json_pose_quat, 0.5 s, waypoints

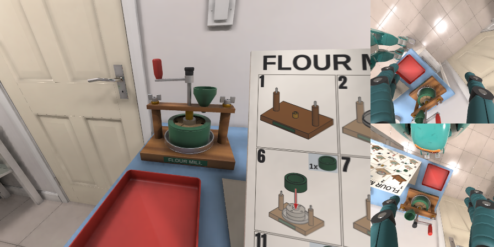R 303 -13 1206, 0 0 -100, 1 100 0, 126, tips 0 -75 146, 12 74 147, -12 74 147. L 425 201 1146, 0 -1 -100, 92 38 0, 126, tips 0 75 145, 12 -74 147, -12 -74 147. Base. Head -14 24. Camera 197 -23 1065, 88 -23 -41, -25 -97 0
{"right": {"position": [0.303, -0.013, 1.206], "rotation": [0.001, 0.005, 1.000, -0.001], "gripper": 0.126, "thumb": [0.000, -0.075, 0.146], "index": [0.012, 0.074, 0.147], "middle": [-0.012, 0.074, 0.147]}, "left": {"position": [0.425, 0.201, 1.146], "rotation": [0.004, 0.556, 0.831, -0.002], "gripper": 0.126, "thumb": [0.000, 0.075, 0.145], "index": [0.012, -0.074, 0.147], "middle": [-0.012, -0.074, 0.147]}, "base": [0.000, 0.000, 0.000], "head": [-0.250, 0.420]}

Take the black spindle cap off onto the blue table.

{"right": {"position": [0.307, -0.008, 1.193], "rotation": [-0.006, 0.294, 0.956, -0.021]}}
